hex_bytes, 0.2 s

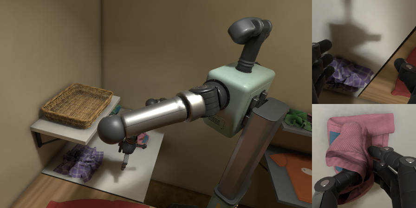R 14 936 1119, -21 98 4, -95 -22 20, 1, tips 0 -7 144, 23 14 146, 0 11 150, -23 14 146. L -64 886 806, -20 98 4, 8 6 -99, 95, tips 0 57 145, 23 -55 146, 0 -55 146, -23 -55 146. Base. Camera 1833, 7 53 84, 99 -13 0

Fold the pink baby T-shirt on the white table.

7F28568818378067FFFFF8008008008008008008008008008008008008008008008008008003DE800800800800800800800800800800800800800800800
